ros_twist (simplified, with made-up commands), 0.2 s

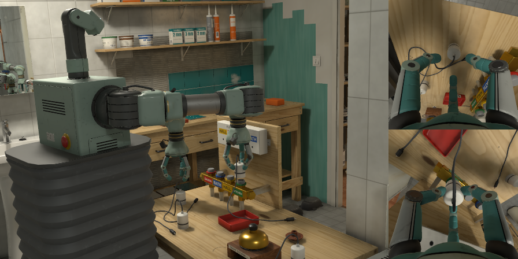R 562 -158 177, 0 0 -100, 1 100 0, 32, tips 0 -24 145, 21 12 146, -21 12 145. L 459 80 116, 0 0 -100, 87 49 0, 55, tips 0 36 147, 31 -18 147, -31 -18 147. Base. Camera -637 -1254 662, 65 73 -20, 74 -67 -6

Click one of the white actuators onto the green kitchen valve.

right_twist: {linear: {x: 0.005, y: -0.003, z: -0.069}, angular: {x: 0.00, y: 0.00, z: 0.00}}
right_gripper: {position: 0.017}
right_thumb: {thumb_x: 0.000, thumb_y: 0.000, thumb_z: 0.000}
right_index: {index_x: 0.000, index_y: 0.000, index_z: 0.000}
right_middle: {middle_x: 0.000, middle_y: 0.000, middle_z: 0.000}
left_twist: {linear: {x: 0.000, y: 0.000, z: 0.000}, angular: {x: 0.00, y: 0.00, z: 0.00}}
left_gripper: {position: 0.055}
left_thumb: {thumb_x: 0.000, thumb_y: 0.000, thumb_z: 0.000}
left_index: {index_x: 0.000, index_y: 0.000, index_z: 0.000}
left_middle: {middle_x: 0.000, middle_y: 0.000, middle_z: 0.000}
cmd_vel: {linear: {x: 0.000, y: 0.000}, angular: {z: 0.00}}
